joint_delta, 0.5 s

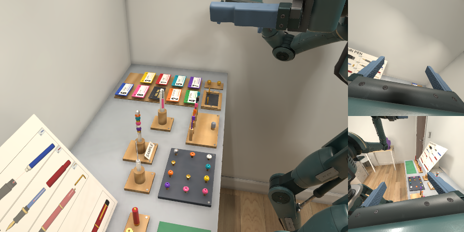R joints 40 31 -8 109 -70 88 -45, 420 -114 332, -3 96 -27, 99 7 15, 110. L joints 48 67 10 134 62 -78 -128, 425 325 519, 99 -13 -8, -10 -95 29, 110. Torso joints 413. Camera 400 700 593, 20 -77 -61, -96 -26 1

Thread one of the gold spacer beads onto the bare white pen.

L465500504518497491503445
